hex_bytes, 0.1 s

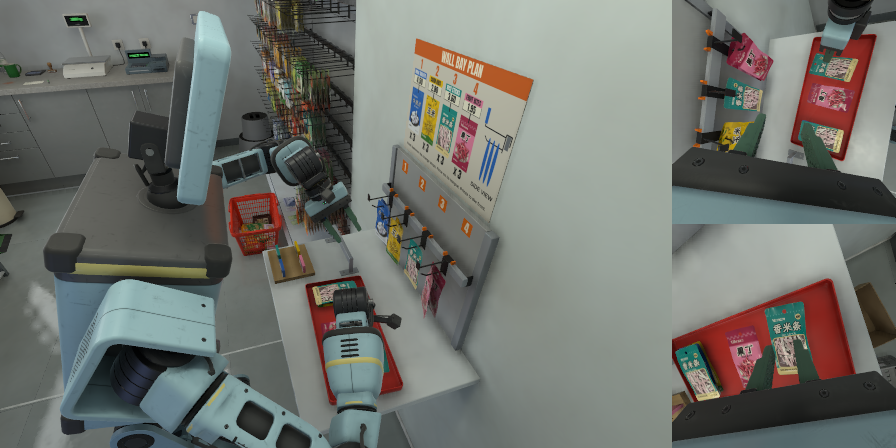R 71 784 545, 19 96 19, 12 17 -98, 27. L 28 574 741, 52 83 -20, -85 49 -19, 50. Base. Camera 1674, 0 59 80, 100 0 0

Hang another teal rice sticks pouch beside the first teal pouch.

80B83B84C77274881BC128008008008008008008B9800800800
